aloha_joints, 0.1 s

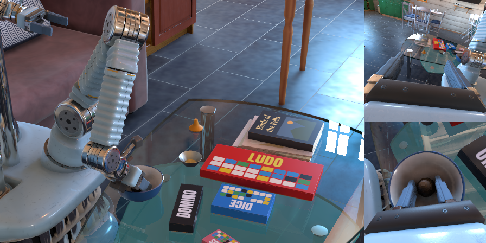R joints 93 8 -48 141 52 70 2, 1 -422 30, 65 -8 -76, -12 -99 0, 45. L joints 9 -4 -2 131 64 75 53, 368 95 288, 11 -98 -16, -99 -11 1, 94. Torso joints 184. Camera -1182 -1134 984, 79 39 -48, 44 -90 0
[0.156, -0.063, -0.027, 2.291, 1.123, 1.307, 0.924, 1.00, 1.619, 0.137, -0.840, 2.468, 0.903, 1.215, 0.036, 0.48, 0.184]

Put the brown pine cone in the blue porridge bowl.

[0.156, -0.064, -0.027, 2.291, 1.123, 1.307, 0.924, 1.00, 1.619, 0.136, -0.840, 2.468, 0.903, 1.213, 0.036, 0.64, 0.184]
